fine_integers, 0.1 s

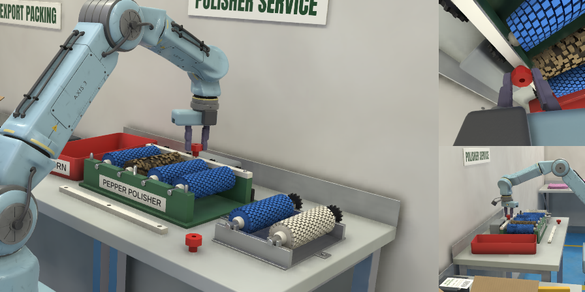R 637 66 103, 1 1 -100, -90 43 0, 30. Camera -361 -811 404, 75 62 -22, 65 -76 7
63687,6591,10298,-16747,26471,61,3025

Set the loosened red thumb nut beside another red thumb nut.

63886,7296,10298,-22789,21574,-20,138
